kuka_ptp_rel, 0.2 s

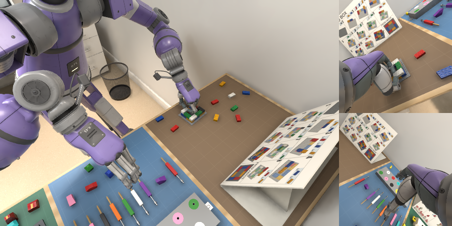R joints 69 62 -34 143 -129 97 -119, 419 -206 225, 0 0 -100, 100 0 0, 96, tips 15 -12 123, 21 106 124, 4 106 125, -13 107 122. L joints 29 56 -33 128 23 -59 38, 399 196 15, 0 0 -100, -96 29 0, 4, tips 18 -33 106, 18 -60 108, 7 -44 64, -10 -42 56. Torso joints 405. Base. Camera 658 -331 655, -37 55 -75, 85 52 -4

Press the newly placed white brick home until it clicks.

R: PTP_REL {A1 -0.05, A2 0.06, A3 0.03, A4 0.00, A5 0.02, A6 -0.07, A7 -0.01}
L: PTP_REL {A1 0.66, A2 -1.93, A3 -1.11, A4 0.36, A5 -3.74, A6 -3.34, A7 0.07}
L: GRIP(0.0)
